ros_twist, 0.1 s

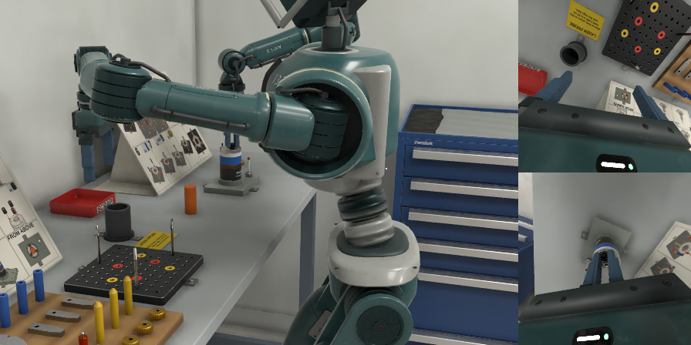R 280 -432 135, 0 0 -100, 91 41 0, 13. L 483 21 188, 0 0 -100, 0 100 0, 110. Base. Camera 28 1324 570, 10 -95 -28, -99 -10 1

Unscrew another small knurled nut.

right_twist: {linear: {x: 0.003, y: 0.004, z: 0.000}, angular: {x: 0.00, y: 0.00, z: 2.05}}
right_gripper: {position: 0.000}
left_twist: {linear: {x: 0.000, y: 0.000, z: 0.000}, angular: {x: 0.00, y: 0.00, z: 0.00}}
left_gripper: {position: 0.110}
cmd_vel: {linear: {x: 0.000, y: 0.000}, angular: {z: 0.00}}
